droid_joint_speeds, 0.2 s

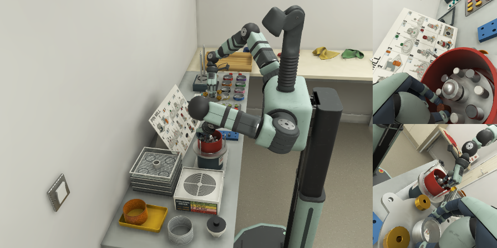R joints 147 44 -29 86 -28 -68 -113, 390 -445 271, 0 0 -100, -1 100 0, 35, tips 13 15 104, 20 62 105, 6 63 105, -9 36 47. L joints 106 -4 60 108 40 27 -29, 395 -121 170, 0 1 -100, -70 72 1, 3, tips 12 -27 104, 13 -49 105, 5 -37 58, -8 -34 52. Torso joints 818. Base. Camera 187 1135 1118, 19 -81 -55, -98 -19 -5

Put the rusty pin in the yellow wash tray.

[0.01, 0.00, -0.01, 0.01, 0.00, 0.00, 0.00, 0.75, 0.000, 0.000, 0.000, 0.000, 0.000, 0.000, 0.000, 0.000, 0.000, 0.000, 0.000, 0.000, 0.13, 0.03, 0.09, 0.07, 0.09, -0.09, 0.09, 1.00, -0.001, 0.029, 0.012, -0.006, -0.024, 0.012, 0.000, 0.000, -0.007, 0.000, 0.000, -0.005, 0.000, 0.000, 0.000, 0.00]
